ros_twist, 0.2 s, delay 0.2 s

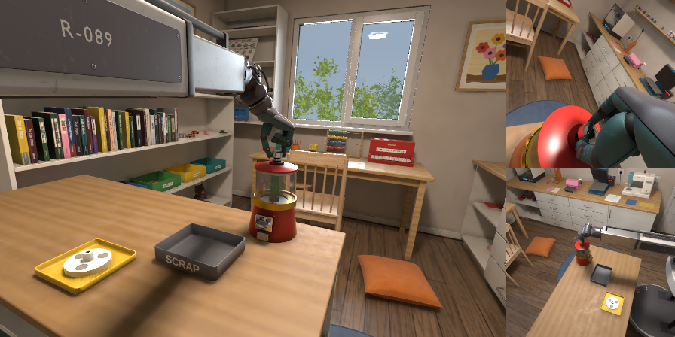R 812 -83 247, -1 0 -100, 61 -79 0, 8, tips 17 28 121, 15 69 123, 7 33 77, -8 29 69, -17 30 59. Base. Camera 82 -237 380, 93 28 -24, 30 -95 4

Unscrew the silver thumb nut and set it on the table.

twist: {linear: {x: -0.004, y: -0.003, z: 0.004}, angular: {x: -0.02, y: 0.03, z: 2.00}}
gripper: {position: 0.000}
thumb: {thumb_x: 0.000, thumb_y: 0.000, thumb_z: 0.000}
index: {index_x: 0.000, index_y: 0.000, index_z: 0.000}
middle: {middle_x: 0.000, middle_y: -0.001, middle_z: -0.006}
ring: {ring_x: 0.000, ring_y: 0.000, ring_z: 0.000}
little: {little_x: 0.000, little_y: 0.000, little_z: 0.000}
cmd_vel: {linear: {x: 0.000, y: 0.000}, angular: {z: 0.00}}
